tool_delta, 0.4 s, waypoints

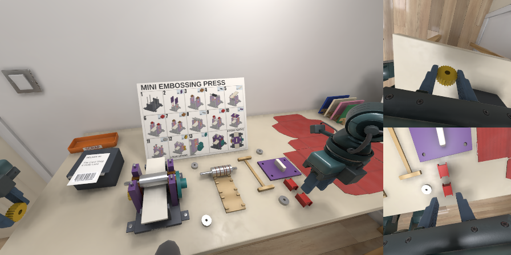R 331 349 221, 0 100 0, 98 0 21, 36. L -422 355 159, 0 100 1, -19 -1 98, 37. Base. Head -8 35. Camera 1305, 0 57 82, 100 0 0

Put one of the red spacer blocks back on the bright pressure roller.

R499501552499500502500 L500500500500500500463 B500500500
